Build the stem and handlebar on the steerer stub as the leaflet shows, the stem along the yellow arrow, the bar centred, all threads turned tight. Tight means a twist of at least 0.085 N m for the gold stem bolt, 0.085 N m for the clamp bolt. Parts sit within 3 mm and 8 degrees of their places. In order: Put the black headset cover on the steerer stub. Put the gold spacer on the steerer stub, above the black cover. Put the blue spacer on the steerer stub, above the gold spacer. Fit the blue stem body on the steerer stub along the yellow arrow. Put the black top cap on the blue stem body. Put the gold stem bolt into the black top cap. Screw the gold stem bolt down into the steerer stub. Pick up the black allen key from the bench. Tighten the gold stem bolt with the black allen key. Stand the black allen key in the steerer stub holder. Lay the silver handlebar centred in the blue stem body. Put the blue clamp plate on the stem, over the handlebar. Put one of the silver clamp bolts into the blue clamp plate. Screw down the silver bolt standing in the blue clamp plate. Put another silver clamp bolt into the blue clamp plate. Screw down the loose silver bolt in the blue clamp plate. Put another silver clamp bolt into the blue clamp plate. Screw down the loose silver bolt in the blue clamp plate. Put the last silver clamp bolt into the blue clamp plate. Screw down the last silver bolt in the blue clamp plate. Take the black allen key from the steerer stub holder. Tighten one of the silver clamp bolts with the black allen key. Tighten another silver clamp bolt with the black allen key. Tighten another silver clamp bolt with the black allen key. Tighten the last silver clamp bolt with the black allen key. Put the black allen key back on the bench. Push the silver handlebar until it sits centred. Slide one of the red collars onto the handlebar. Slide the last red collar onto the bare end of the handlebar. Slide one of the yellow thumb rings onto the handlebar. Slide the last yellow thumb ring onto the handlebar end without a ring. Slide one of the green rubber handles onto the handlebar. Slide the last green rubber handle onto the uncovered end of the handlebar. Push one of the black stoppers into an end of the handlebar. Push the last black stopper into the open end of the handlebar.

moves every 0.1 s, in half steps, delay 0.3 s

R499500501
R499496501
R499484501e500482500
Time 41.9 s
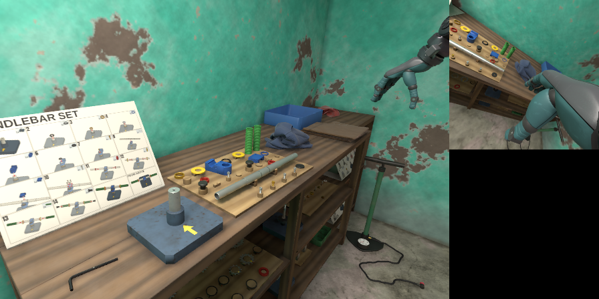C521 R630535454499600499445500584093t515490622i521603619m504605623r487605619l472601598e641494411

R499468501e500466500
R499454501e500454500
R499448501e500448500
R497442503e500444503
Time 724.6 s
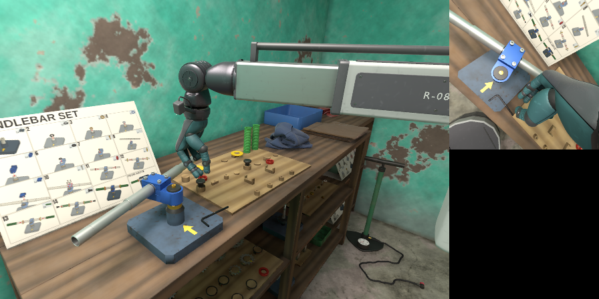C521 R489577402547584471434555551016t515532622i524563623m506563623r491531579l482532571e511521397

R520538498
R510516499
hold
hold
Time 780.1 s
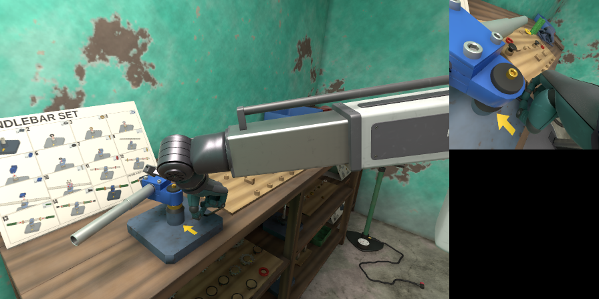C521 R489598389501600499550500587000t518539604i521552603m507532570r492529564l483531556e503542361

R497504497500518500500
R499506499499516499500
R499512501
R500514503500502500500
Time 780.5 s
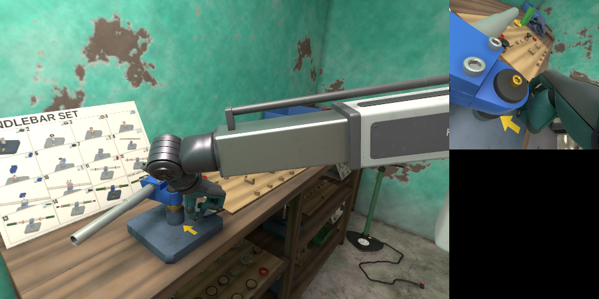C521 R488598388501600499565500576000t519539604i521552602m507532570r492529564l483531556e497542363

R500514503
R500512503
R501508501
hold
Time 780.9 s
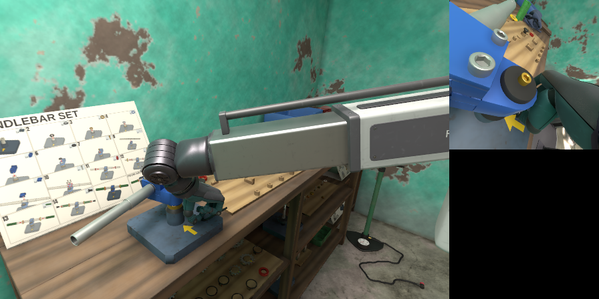C521 R488601388501600499568500574000t519539605i521552602m507532570r492529564l483531556e496545363

hold
R500502503
Rt501505497i500498499r500500499
Rt500502499i500499500
Rt500499500i500501500r499500500
Rr499500500
Rt500498500i500501500r500500499
Ri500501500r500500499
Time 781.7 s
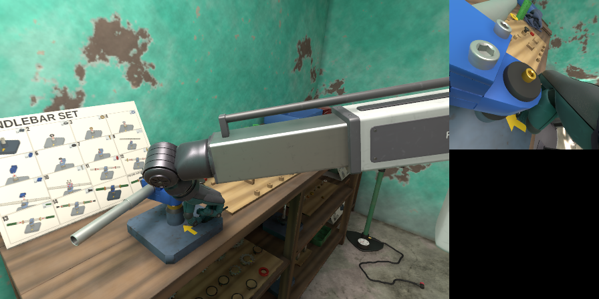C521 R488602388501600499568500574000t519539604i521552602m507532570r492529564l483531556e496546363

Rt500496500i500503501
Rt500493501i499508502m500501505r500500503l500500504
Rt499492501i498510503m499502509r500499505l500500505
Rm499502509r499501509l500501510
Rt498496501m499503509l500500505
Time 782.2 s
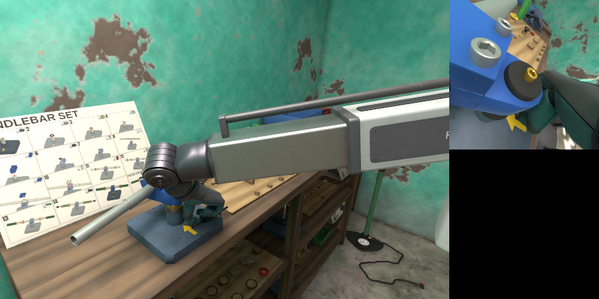C521 R488602388501600499568500574000t519535604i521556603m507532571r492529565l483531557e496546363

Rt499497500i499502501m500502507
Rt499498499m500501503r500501503l500500504
Ri499502501m500501503r500501503
R501498501t500504499i499501500m500501503r500502504l500502506
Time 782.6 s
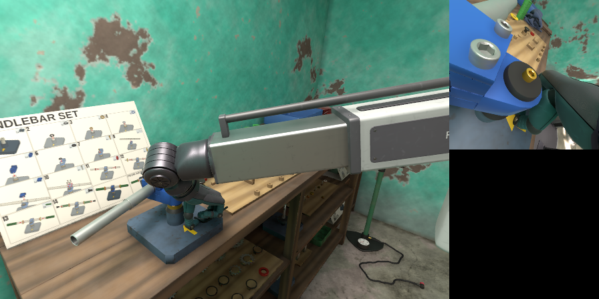C521 R488602388501600499568500574005t517529605i519562604m506535582r491530574l482531564e496546363

R501486501t501503499i500498499m500500502r500501501l500501503
R500472503t501505499i501495498m500498497r500499497l501500499
R501464504500498500500t501504499i501495498l502499496
R504466504500492500500t500501501i499502501m500501502r500500501l500501502
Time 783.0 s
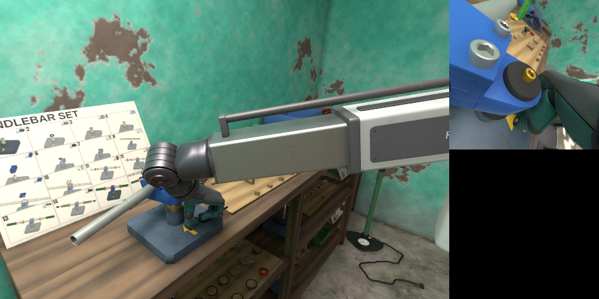C521 R488601387501600499568500574004t517530604i518563604m506536586r491531578l482532569e496545363

R508474503500480500500i499504502m500501503r500501502l500501502
R510480505500468500500
R513484505499464501500m500501502l500501502
R514486506500464500500
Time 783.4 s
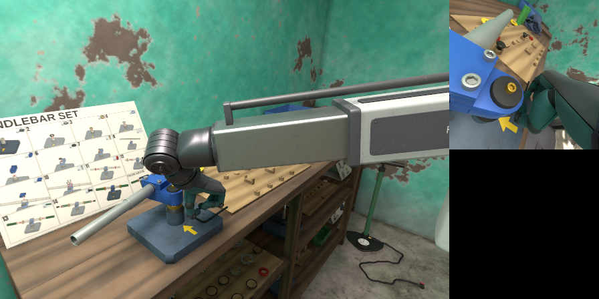C521 R489594388501600499562500579001t518533604i518562604m506536585r491531578l482532569e499539362

R512488507500462500500
R510490510500462500500
R510490510500462500500
R510492510500464503500
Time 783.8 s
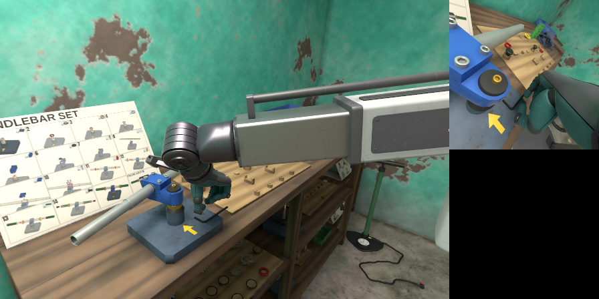C521 R491591389502600499537501593003t517532604i518563605m507536587r491531578l482532570e509536360

R508494512500464503500
R508494512500462500500
R508494512500462500500
R507494513500464503500
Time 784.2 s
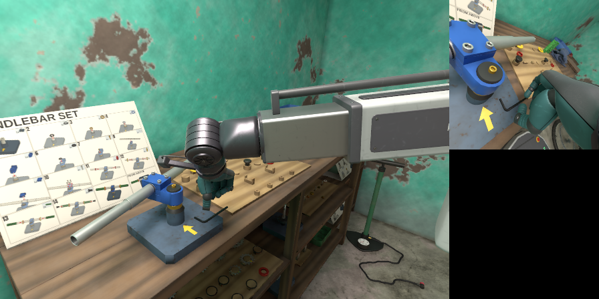C521 R493589391501600499509501600003t517532604i518563605m507536587r491531578l482532570e519534361

R507494513500464503500
R507496513500464500500
R505496511500468500500
R507496510500474500500
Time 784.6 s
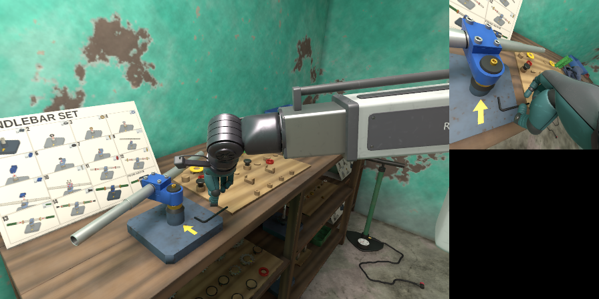C521 R494588393501600499481501598003t517532604i518563605m507536587r491531578l482532570e528533364

R504498507500486500500
R501500504499496501500
hold
hold
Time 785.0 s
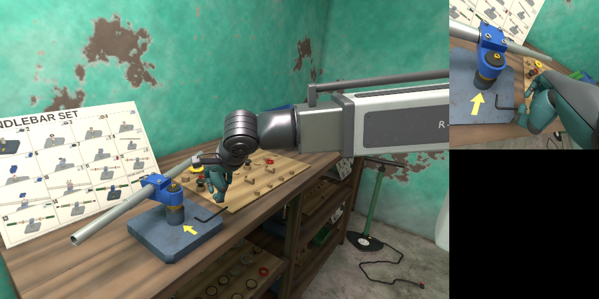C521 R496587394502600499463501593003t517532604i518563605m507536587r491531578l482532570e533532367

B502498500
B508492500
R501500504500500500500 B515483500
B523474500
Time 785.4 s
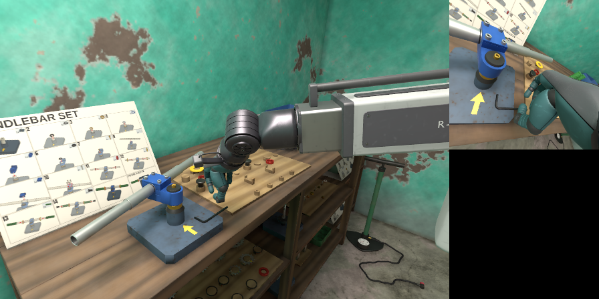C521 R495587394501600499462502592003t517532604i518563605m507536587r491531578l482532570e533532367

B530467501
B536461501
B540456500
B542454500
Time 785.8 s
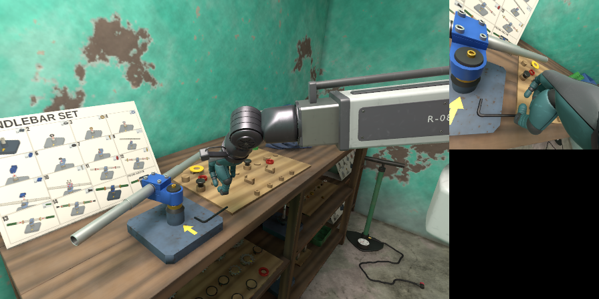C521 R499587409501600499462501592003t517532604i518563605m507536587r491531578l482532570e537532382

B543453501
B542454501
B539457500
B535461500
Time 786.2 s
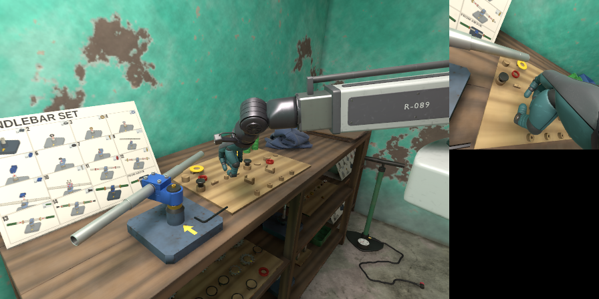C521 R506587434501600499462501592003t517532604i518563605m507536587r491531578l482532570e544532407

B530467501
B523475501
B514484500
B506493500
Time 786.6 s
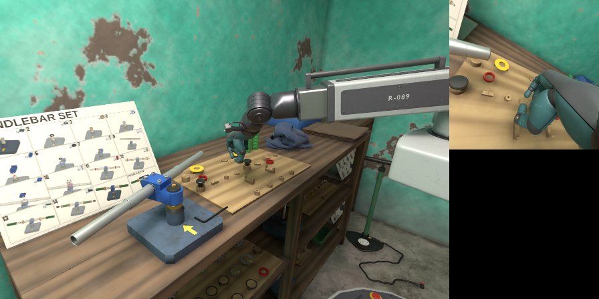C521 R511587457501600499462502592003t517532604i518563605m507536587r491531578l482532570e549532429

hold
hold
hold
hold
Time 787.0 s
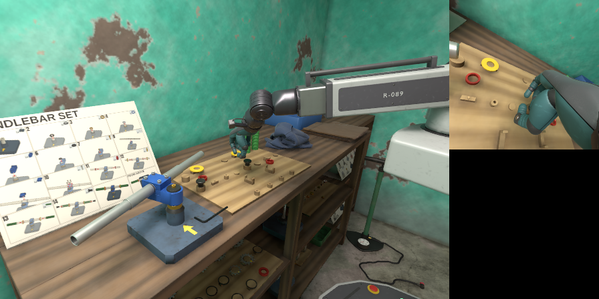C521 R513587462501600499462502592003t517532604i518563605m507536587r491531578l482532570e551532435

hold
Rt500497503i500503504m499501503
Rt501490509i498516512m499508515
Rt501473517i502529515m497535533
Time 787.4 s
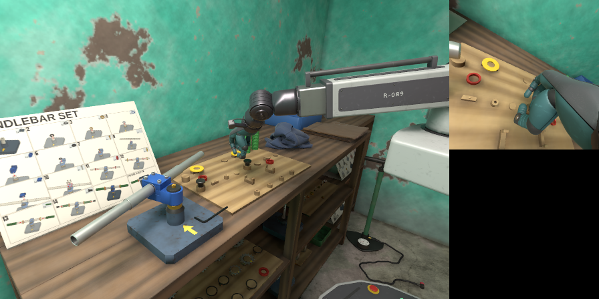C521 R513587462501600499462501592003t517532604i518563605m507536587r491531578l482532570e551532435

Rt497466515i505535510m499555533
Rt498471508m500552520
Rt500484502i505511499m503532505
Rt501491500i502504499m502518499
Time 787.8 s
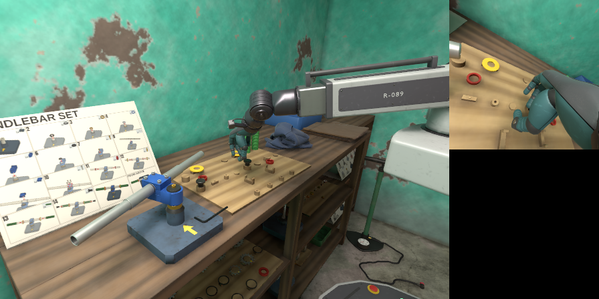C521 R513587462501600499462501592055t518509621i519591621m503566619r491531578l482532570e551532435

Rt498495500m501511499
R500500500t498500499i500499500m500500499
R498500477504496502500t498505500i500495502m500493500
R493502449511490503500t499509500i500492503m500489500
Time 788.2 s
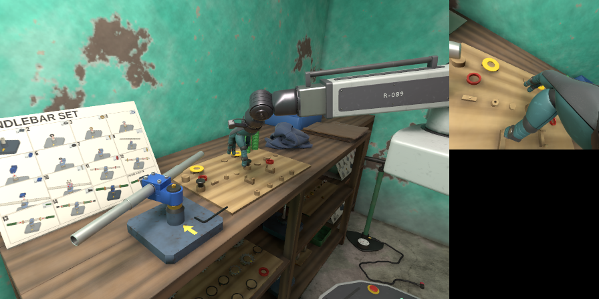C521 R513587462501600499462501592093t517491622i524603619m506602623r491531578l482532570e551532435

R490504422518486505500t500510500i500491503m500489500
R489504403522482506500t500511500i500492502m500489500
R489504398524482508500t500510500i500491502m500489500
R488506396521482508500t500510500i500491501m500489500
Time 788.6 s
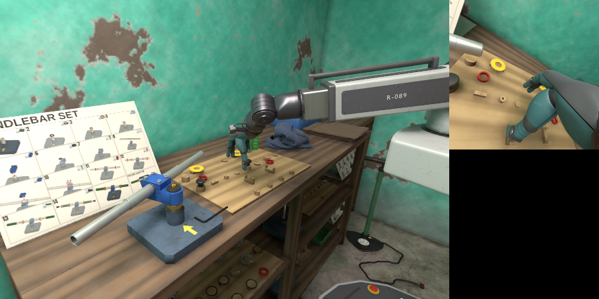C521 R511588451499600507456493589081t515499622i524596622m506593623r491531578l482532570e552534424

R486506398521480508500t500509500i500489501m500489500
R488506399522480506500t500507500i500490500m500489500
R489506398522482506500t500506500i500491500m500489500
R488508396522482506500t500506500i500494500m500489500
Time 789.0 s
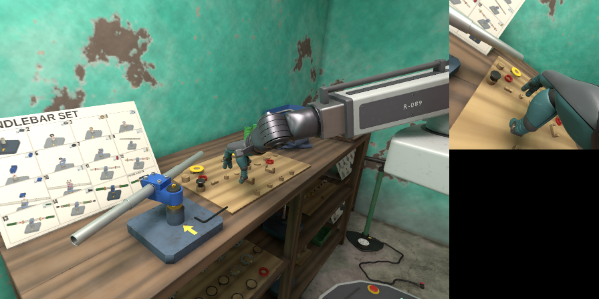C521 R508589429491596525444474579056t515511622i523584623m506579623r491531578l482532570e555541401

R486506398521480508500t500507500i500493500m500494500
R488508405520482506500t500508500i500492500m500495500
R488516435515486505500t500508500i500491500
R488526470508492503500t500509500i500491500
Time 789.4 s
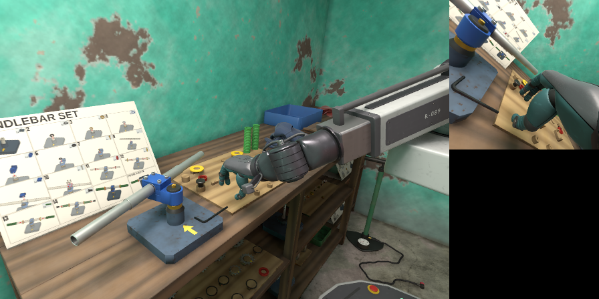C521 R505590409483591539437460566039t515517622i523575623m506567623r491531578l482532570e557546385

R493520493504496502500t500505499
Rt500506500
R500500503t500503499i500498500m500498499r500500499
Rt500507498i500496499m500496498r500499496l501499498
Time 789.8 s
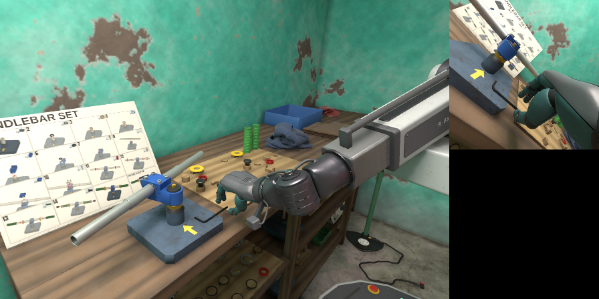C521 R502594397476585547433451555021t515528622i524564623m506564623r491531578l482532570e557555371

R500500503t500502500i500501500m501500500r500500499l500500501
R498508507i500502500m500501500
R495516513m500502501r500500501
R494518514
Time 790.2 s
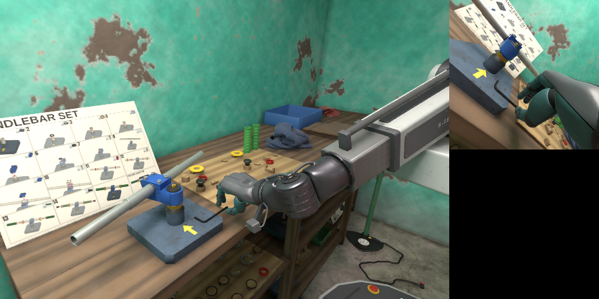C521 R502594397476585547433451555012t515533621i524560622m506561622r491531577l482532569e557555371

R495516513
R497514511i500499500
R497514511
hold
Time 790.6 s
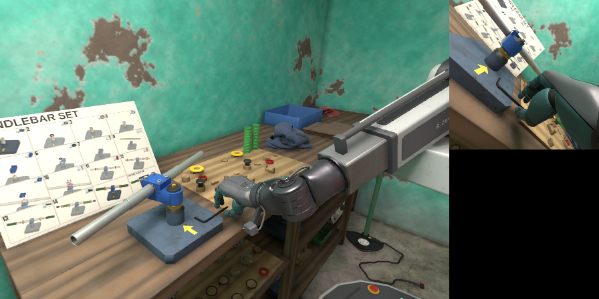C521 R501598399476585547433451555016t515532622i524563623m506563623r491531579l482532571e556558373

hold
Ri500501500
hold
hold
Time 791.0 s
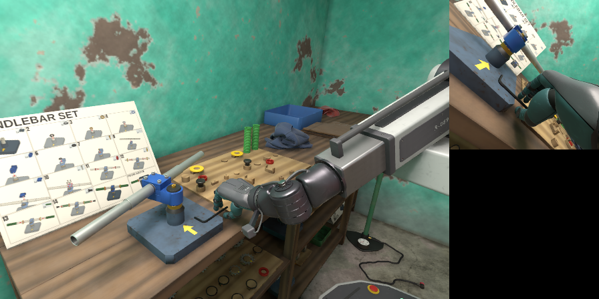C521 R501600400476585547433451555016t515532622i524563623m506563623r491531579l482532571e555560374

R499500501
Rt500502500m500498500
Rt500505500i500497500m500495500
Rt500505500m500495500
Rt500505500i500497500m500495500
Rt500505500i500497500m500495500
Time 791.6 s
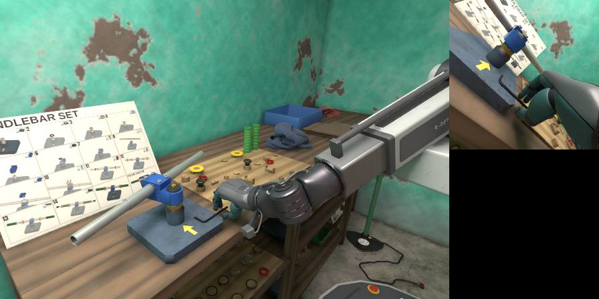C521 R500600400476585547433451555015t515533622i524563623m506562623r491531579l482532571e555560374

Rt500505500i500496499m500495500
Rt500503500i500496499
Rt499499500i500499500m500500499
Rt500506497m500497498r500500498l501500499
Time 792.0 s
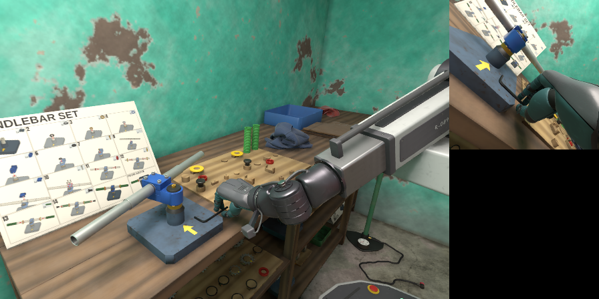C521 R500600400476585547433451555003t516539623i524559622m506556623r491531579l482532571e555560374

Rt500508497i500499500m500496498r500499496l501499497
Rl502499496
Rt500506498i499497500r500499496l501499496
Rr500499496l501499496
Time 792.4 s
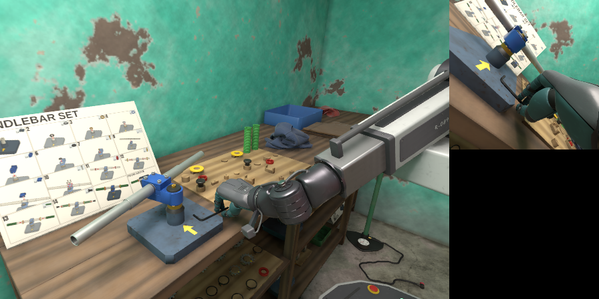C521 R500600400476585547433451555002t515540622i524559622m506555623r491531577l482532569e555560374

Rr500499496
Rr500499496l501500497
Rt500507497m499496498r500499496
R500492503t501510496i500496499m499494498r500499496l501500497
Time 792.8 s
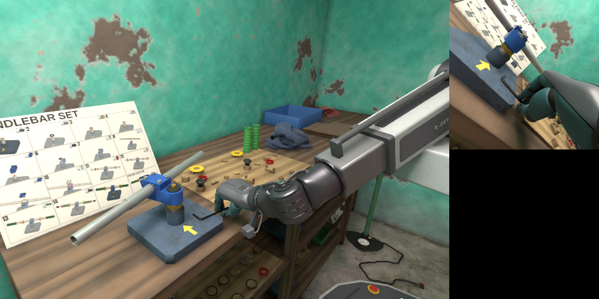C521 R500600400476585547433451555001t516540622i523558622m507555623r492530572l483530564e555560374

R500484503r500499496l501500497
R501480501t501510496r500499496l501500497
R501482501t500508497i499496499m500496498r500500496
R500488503i499497499l500501498
Rm500496498r500500497
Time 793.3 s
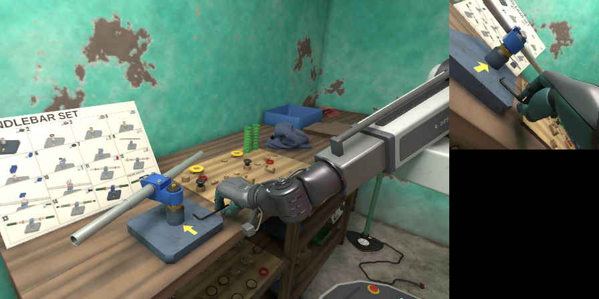C521 R500598400476585546433451555000t516544620i524556621m506552622r492529568l483530560e555558374

Rr500500497
hold
hold
R501504501t500505498i500498500m500497499
